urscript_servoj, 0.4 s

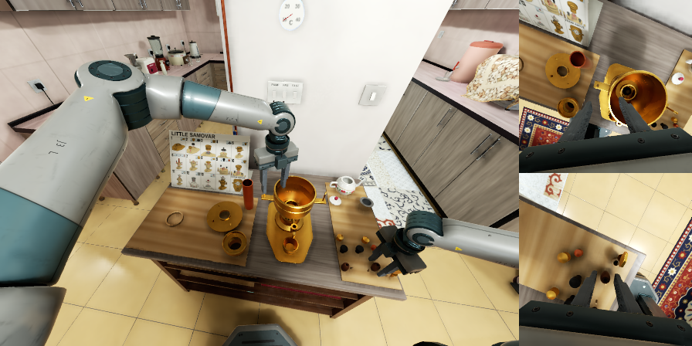R joints 38 82 -71 130 -117 70 -44, 352 -436 842, 0 1 -100, -100 -9 0, 41. L joints 104 5 -107 93 -77 74 -78, 564 -74 1047, 1 0 -100, 32 -95 0, 63. Torso joints 781. Camera 138 -7 1512, 73 -3 -68, -4 -100 0
servoj([0.6697, 1.4344, -1.2477, 2.2683, -2.0436, 1.2150, -0.7609]) # right
rq_move(174) # right
servoj([1.8198, 0.0932, -1.8711, 1.6193, -1.3370, 1.2899, -1.3577]) # left
rq_move(129) # left
set_torso([0.781])

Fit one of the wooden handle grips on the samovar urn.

servoj([0.6651, 1.4277, -1.2508, 2.2655, -2.0567, 1.2189, -0.7541]) # right
rq_move(254) # right
servoj([1.7827, 0.2112, -1.8939, 1.5064, -1.3464, 1.3104, -1.6771]) # left
rq_move(115) # left
